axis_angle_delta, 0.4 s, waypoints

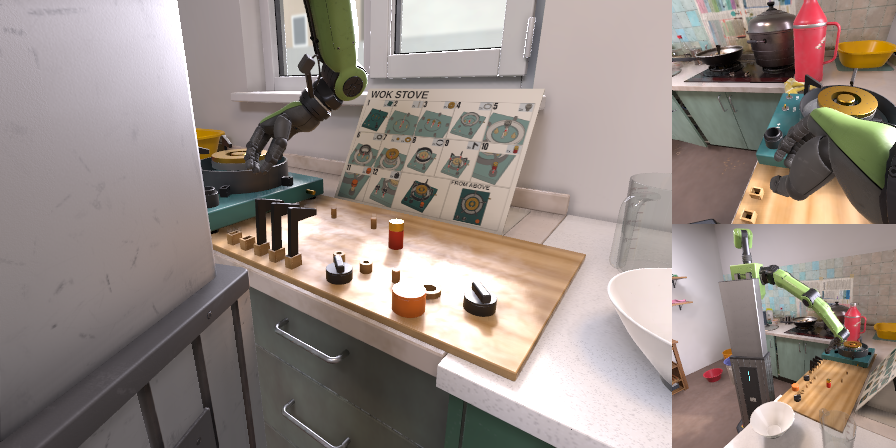R 50 -534 945, 21 57 -80, 91 -42 -5, 19, tips 15 29 125, 24 63 125, 7 64 126, -10 41 66. Base. Camera -321 99 1097, 31 -88 -35, -95 -33 -2

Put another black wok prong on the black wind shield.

position: -4.5 7.9 -1.7; rotation: -0.26 -0.24 0.93 10.0; gripper: 1.9; thumb: 0.0 0.0 0.0; ring: 0.0 0.0 0.0
base: 0.0 0.0 0.0
